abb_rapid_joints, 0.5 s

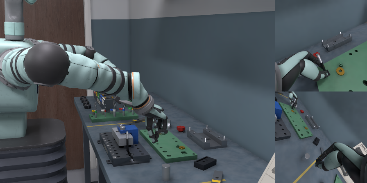R joints 50 97 -60 126 76 -48 55, 427 -325 155, 0 0 -100, 96 26 0, 0, tips 12 32 105, 16 41 105, 6 37 60. L joints 78 50 -99 81 57 -21 96, 597 144 47, 1 -45 -89, -100 -2 0, 2, tips 13 -29 104, 13 -49 105, 6 -37 57. Torso joints 312. Base. Camera 120 -1240 500, 26 95 -20, 96 -26 -1
T_ROB_R: MoveAbsJ [49.8,96.7,-59.5,125.9,76.4,-48.0,55.4], vmax, fine, tool0;
T_ROB_R: g_MoveTo 0.0;
T_ROB_R: Set_thumb [11.7,32.0,104.5];
T_ROB_R: Set_index [15.5,40.8,104.8];
T_ROB_R: Set_middle [5.6,36.7,59.7];
T_ROB_L: MoveAbsJ [77.7,50.3,-99.2,81.1,57.2,-21.2,95.8], vmax, fine, tool0;
T_ROB_L: g_MoveTo 2.2;
T_ROB_L: Set_thumb [12.6,-28.5,104.3];
T_ROB_L: Set_index [13.3,-49.5,105.3];
T_ROB_L: Set_middle [5.5,-37.0,57.4];
Set_torso [312.4];
Set_base [0.0,0.0,0.0];

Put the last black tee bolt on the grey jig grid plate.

T_ROB_R: Set_thumb [12.0,34.9,103.7];
T_ROB_R: Set_index [15.5,41.8,104.7];
T_ROB_R: Set_middle [5.6,36.7,60.3];
T_ROB_L: g_MoveTo 10.5;
T_ROB_L: Set_thumb [12.6,-23.5,104.3];
T_ROB_L: Set_index [12.3,-55.5,105.3];
T_ROB_L: Set_middle [5.5,-36.4,61.5];
